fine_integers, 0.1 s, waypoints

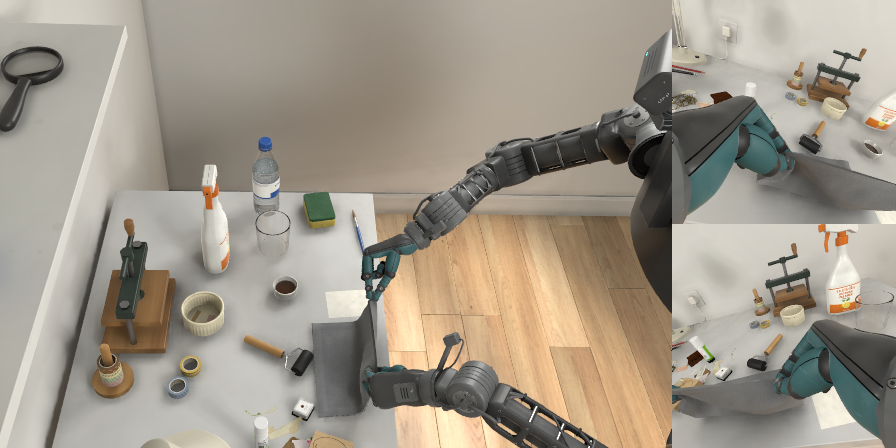R 633 28 866, 22 71 -66, 96 -29 0, 0, tips 14 40 125, 17 52 126, 6 45 63, -10 43 56. L 645 218 865, 26 -70 -66, -94 -34 0, 0, tips 14 -40 125, 17 -52 126, 6 -45 63, -10 -43 55. Base. Camera 799 1005 2061, -6 -70 -71, -100 3 5
63293,2847,86645,-20036,-14834,-9023,0,1442,3991,12502,1667,5230,12588,637,4486,6271,-1004,4289,5553,64535,21798,86526,20512,-14310,9238,0,1412,-4013,12451,1657,-5176,12571,646,-4489,6262,-1017,-4303,5545,0,0,0

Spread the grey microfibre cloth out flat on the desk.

59599,2769,82783,-20043,-14969,-8979,19,2021,7834,10377,2435,1491,10301,638,4461,6283,-1000,4208,5618,61012,21795,82519,20447,-14376,9131,15,2023,-7679,10444,2494,-1521,10278,647,-4464,6273,-1014,-4251,5549,18,10,0
